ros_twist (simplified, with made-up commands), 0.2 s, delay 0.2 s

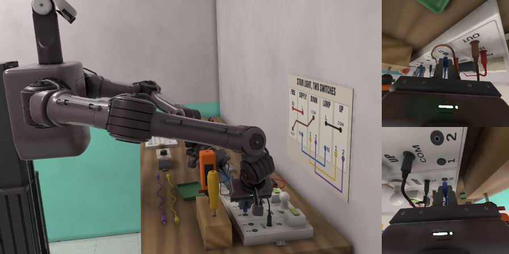R 594 -226 62, 1 64 -77, -100 1 0, 11. L 586 -69 62, 46 -54 -71, 76 65 0, 10. Base. Camera 338 -1224 546, 11 97 -23, 99 -12 -5

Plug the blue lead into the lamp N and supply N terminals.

right_twist: {linear: {x: 0.005, y: -0.006, z: -0.023}, angular: {x: 0.04, y: 0.02, z: 0.00}}
right_gripper: {position: 0.000}
left_twist: {linear: {x: -0.001, y: 0.006, z: -0.025}, angular: {x: 0.00, y: 0.00, z: 0.00}}
left_gripper: {position: 0.000}
cmd_vel: {linear: {x: 0.000, y: 0.000}, angular: {z: 0.00}}
